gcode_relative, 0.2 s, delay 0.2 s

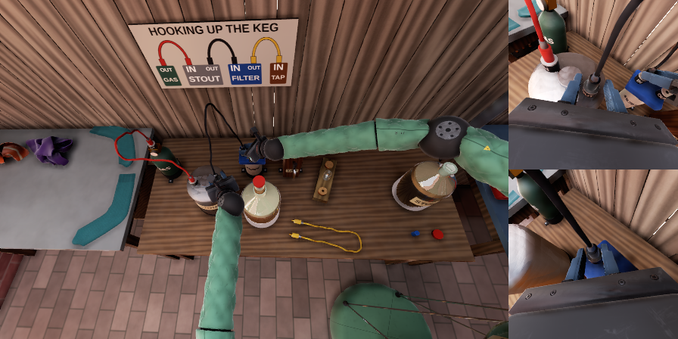R 1050 283 224, 66 37 -65, 47 -88 -1, 29. L 961 448 267, 84 0 -54, 0 -100 0, 42. Base. Camera 520 458 1125, 42 -17 -89, -47 -88 -5

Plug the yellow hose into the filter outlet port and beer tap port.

T1 G91 G1 X0.4 Y0.0 Z-0.5 A0.0 B0.0 C0.0 S46.1
T2 G91 G1 X0.6 Y0.7 Z-1.0 A0.0 B0.0 C0.0 S46.2
